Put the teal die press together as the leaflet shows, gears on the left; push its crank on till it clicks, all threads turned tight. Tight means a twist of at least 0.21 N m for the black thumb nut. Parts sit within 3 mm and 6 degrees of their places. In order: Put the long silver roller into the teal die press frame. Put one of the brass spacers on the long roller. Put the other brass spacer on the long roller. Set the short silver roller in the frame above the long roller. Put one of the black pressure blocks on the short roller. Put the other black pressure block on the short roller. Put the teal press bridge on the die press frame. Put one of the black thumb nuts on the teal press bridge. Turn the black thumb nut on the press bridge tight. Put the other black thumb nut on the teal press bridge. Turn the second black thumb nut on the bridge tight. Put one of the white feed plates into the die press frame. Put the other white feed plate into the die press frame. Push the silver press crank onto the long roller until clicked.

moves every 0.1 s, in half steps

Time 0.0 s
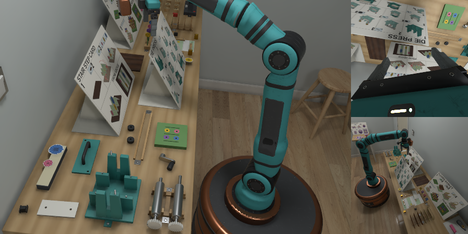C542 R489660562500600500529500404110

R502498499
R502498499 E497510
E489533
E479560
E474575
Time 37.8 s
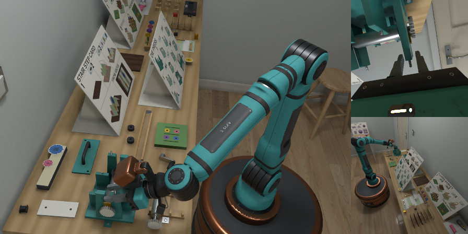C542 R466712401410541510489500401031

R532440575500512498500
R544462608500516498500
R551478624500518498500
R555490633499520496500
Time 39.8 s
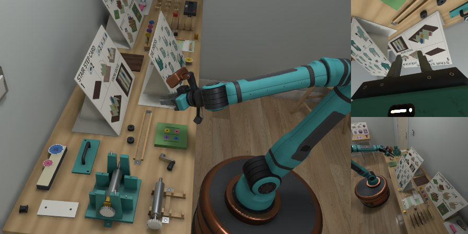C542 R508704508432551553438499421044

R547504638499522496500
R545504639497524497500
R545504639499524498500
R544504640499522499500
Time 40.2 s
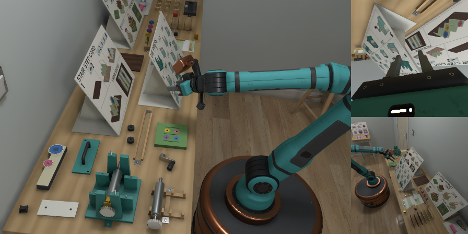C542 R516705531440554560429499430044

R544504640500522497500
R543504642498522496500
R544504640498524496500
R541506641497522497500
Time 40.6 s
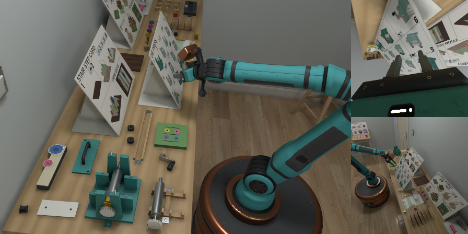C542 R523706554449556565421500439044

R543506640498522499500
R542506642498522499500
R543506642499524497500
R541508643498524496500
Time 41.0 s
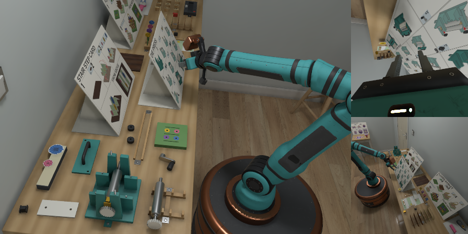C542 R529707574456557569415499447044

R538508642498522496500
R536510641497522498500
R537510643498522499500
R536510642498522499500
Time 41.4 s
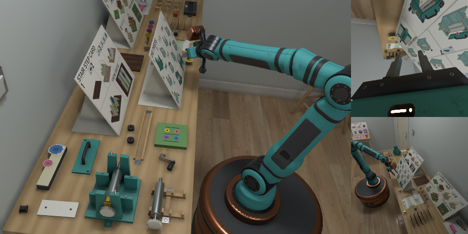C542 R536709601467560573408500460044

R534510642498522499500
R532512640496522498500
R531512642497522497500
R531512641497522497500
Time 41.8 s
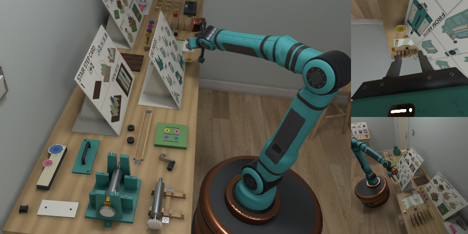C542 R541711624477562575404499471044

R528512642499522498500
R528514640498522499500
R527514640498522500500
R527514640498522500500
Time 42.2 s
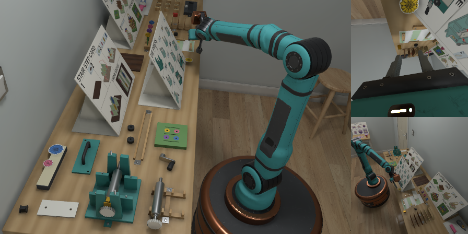C542 R545714648487563576401500483044

R527512641498522500500
R527514641498522500500
R527512640496520500500
R527514639496520500500
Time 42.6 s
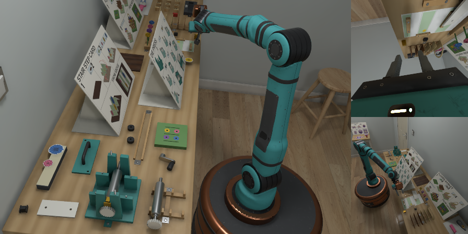C542 R550716672496565576400500496044

R526514637498520500500
R525522631498520500500
R521532620498518500500
R518540589
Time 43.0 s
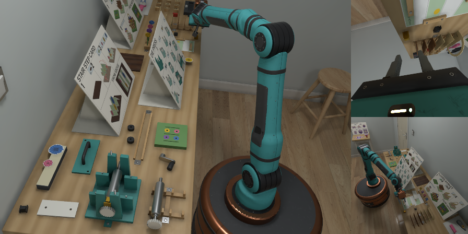C542 R553720694505567574400500507044

R512542557
R506528526502502500500
R503514510
hold
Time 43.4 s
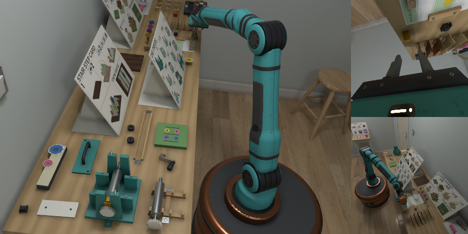C542 R555726701507567574400500509044

R502500500
hold
hold
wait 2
R504498496
